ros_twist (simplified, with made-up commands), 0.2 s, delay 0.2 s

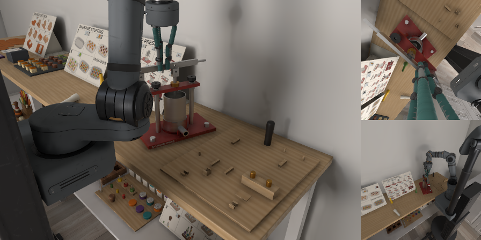R 446 69 269, 3 7 -100, -30 -95 -8, 15. Base. Camera -152 -612 546, 62 62 -47, 71 -71 0

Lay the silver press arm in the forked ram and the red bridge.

twist: {linear: {x: 0.004, y: 0.000, z: 0.001}, angular: {x: -0.03, y: 0.05, z: 0.00}}
gripper: {position: 0.000}
cmd_vel: {linear: {x: 0.000, y: 0.000}, angular: {z: 0.00}}
